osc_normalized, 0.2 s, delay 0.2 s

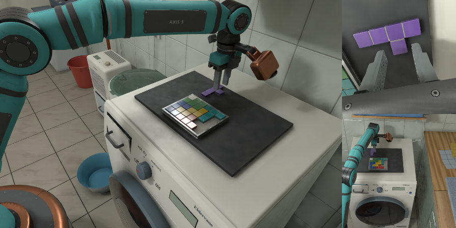R 880 -319 56, 0 0 -100, 100 -8 0, 37. Camera 259 -697 483, 55 55 -63, 72 -70 1

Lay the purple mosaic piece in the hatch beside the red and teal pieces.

[-0.003, -0.001, -0.059, 0.000, 0.000, 0.000, 0.33]
